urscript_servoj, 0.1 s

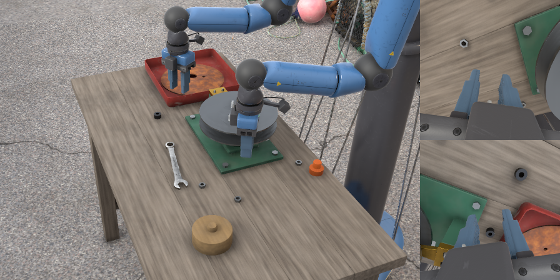R joints 3 10 88 0 -99 -35, 500 -235 128, -1 1 -100, 53 -85 -1, 35. L joints -11 3 99 0 -102 -21, 447 145 133, -1 -1 -100, -53 -85 1, 30. Torso joints 805. Base. Camera 980 1178 994, -31 -75 -58, -93 38 1
servoj([0.0487, 0.1812, 1.5440, 0.0052, -1.7302, -0.6086]) # right
rq_move(159) # right
servoj([-0.1861, 0.0493, 1.7230, 0.0082, -1.7752, -0.3715]) # left
rq_move(174) # left
set_torso([0.805])
set_base([0.000, 0.000, 0.0000])

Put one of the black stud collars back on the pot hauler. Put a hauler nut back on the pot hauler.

servoj([0.0934, 0.2907, 1.3000, -0.0020, -1.5863, -0.2790]) # right
rq_move(165) # right
servoj([-0.1348, 0.0866, 1.6011, 0.0013, -1.6922, -0.0315]) # left
set_base([0.000, 0.000, -0.0001])
